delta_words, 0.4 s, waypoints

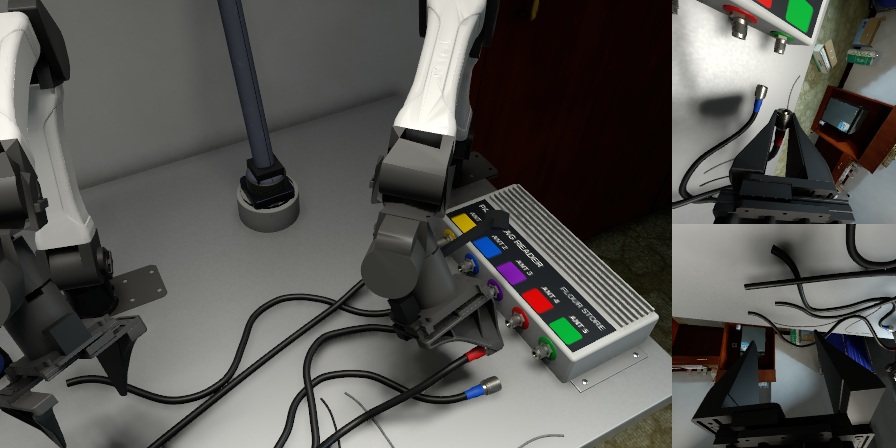R -254 620 346, 46 79 -41, 57 9 82, 75. L 188 649 460, 43 80 -42, 42 -59 -68, 19. Camera 747, 0 70 71, 100 0 0

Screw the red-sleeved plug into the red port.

R right 0 L right 18 down 43 away 47 tipnear 10 cw 2 tipright 7 close 10
